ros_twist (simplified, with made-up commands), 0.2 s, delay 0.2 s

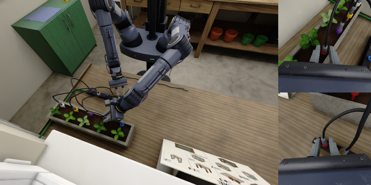R 554 -37 59, 63 38 -67, 51 -86 0, 24. L 726 -47 119, 37 -64 -67, -87 -50 0, 24. Base. Camera 913 250 776, -50 -22 -84, -32 94 -6

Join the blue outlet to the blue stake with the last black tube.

right_twist: {linear: {x: -0.027, y: -0.014, z: 0.020}, angular: {x: 0.00, y: 0.00, z: 0.00}}
right_gripper: {position: 0.024}
left_twist: {linear: {x: -0.014, y: 0.029, z: 0.021}, angular: {x: 0.02, y: 0.01, z: 0.00}}
left_gripper: {position: 0.024}
cmd_vel: {linear: {x: 0.000, y: 0.000}, angular: {z: 0.00}}
